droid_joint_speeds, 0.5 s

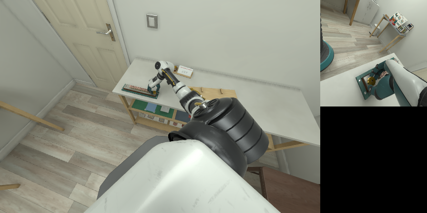R joints 23 33 70 64 -85 -73, 472 -388 41, -1 -1 -100, 46 89 -2, 20, tips 14 29 124, 24 65 125, 6 64 124, -10 40 62, -21 40 56. Torso joints 420. Base. Head -43 58. Camera 44 -52 708, 38 -35 -85, -68 -73 0

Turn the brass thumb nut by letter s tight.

[-0.54, -0.14, 0.68, -1.09, 0.70, 2.08, 0.94, 0.000, 0.000, 0.000, 0.000, -0.002, 0.000, 0.000, -0.002, 0.000, 0.000, 0.002, -0.009, -0.002, 0.001, -0.005, 0.000, 0.000, 0.000, 0.000, 0.00, 0.00]
